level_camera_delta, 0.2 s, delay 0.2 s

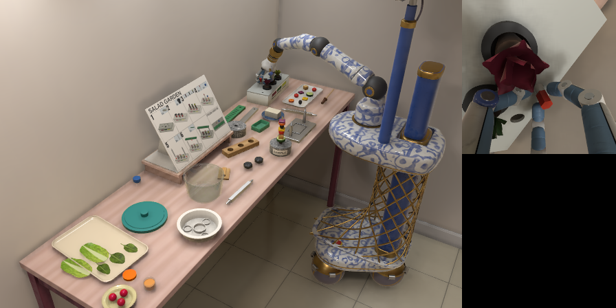R 178 1122 2498, -34 92 19, -82 -39 42, 24, tips 0 -19 145, 18 9 146, -18 9 146. Base. Camera 2074, 0 55 84, 100 0 0

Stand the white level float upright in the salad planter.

R501497499500500500495t500501501i496500500m503500500 B500500500
